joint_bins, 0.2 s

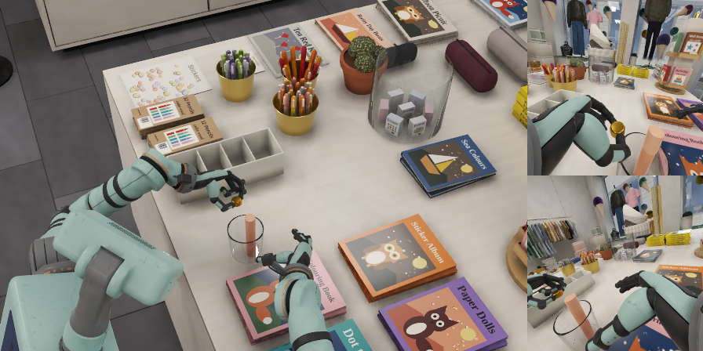R joints 98 36 -65 98 -132 38 -93, 552 176 131, -28 81 -51, 94 33 0, 81, tips 13 -11 103, 18 89 104, 3 90 105. L joints 19 53 32 135 86 -90 103, 518 320 126, 40 -67 -62, -86 -51 -1, 10, tips 15 -23 91, 15 -53 92, 5 -38 54. Torso joints 78. Camera 184 -657 1317, 26 63 -73, 93 -38 0

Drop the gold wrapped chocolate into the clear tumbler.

128 128 128 128 128 128 128 255 128 128 128 128 128 128 128 128 128 126 120 128 137 133 130 124 0 128 128 128 128 128 128 128 128 128 128
